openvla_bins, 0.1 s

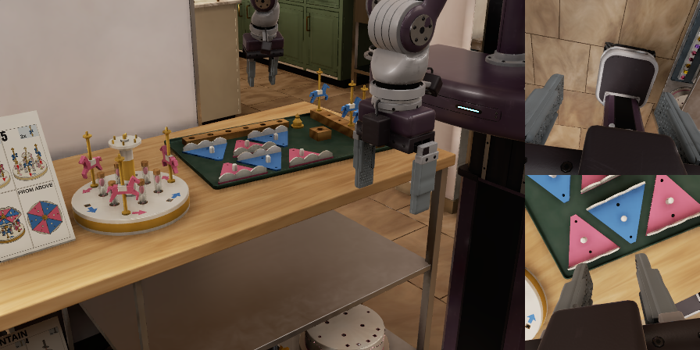R -3 -248 1589, -4 79 61, 97 -12 23, 46. L 177 21 845, 3 92 40, -58 -31 75, 94. Base. Camera 1466, -2 -92 -40

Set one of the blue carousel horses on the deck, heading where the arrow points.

145 121 143 128 135 132 124 128 128 128 128 128 128 255 128 128 128
